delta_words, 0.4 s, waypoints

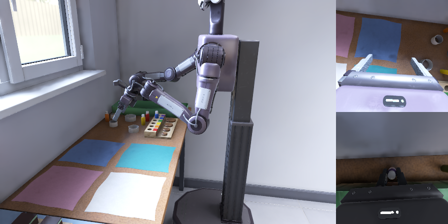R -185 562 1899, 5 94 34, 99 0 -13, 25. L -251 421 1179, -49 87 8, 15 -1 99, 110. Base. Camera 606, 0 33 95, 100 -1 0

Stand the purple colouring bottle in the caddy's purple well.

R up 69 near 9 ccw 2 close 2 L right 0
